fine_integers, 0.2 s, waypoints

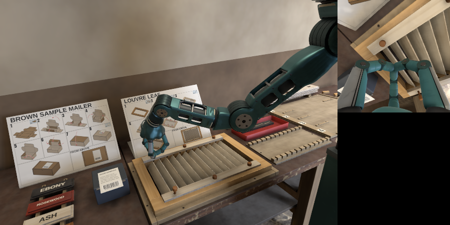R 282 532 887, 0 1 -100, -78 -63 -1, 0, tips 0 -8 136, 7 4 137, -7 4 136. Base. Camera -435 578 1369, 91 -15 -38, -19 -98 -8
28207,53166,88717,-28246,13512,-5,0,0,-779,13556,696,402,13668,-703,406,13622,0,0,0

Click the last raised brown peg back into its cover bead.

22827,52068,88811,-27932,14439,-39,0,0,-694,13558,364,183,13446,-362,282,13394,-2,-1,-2
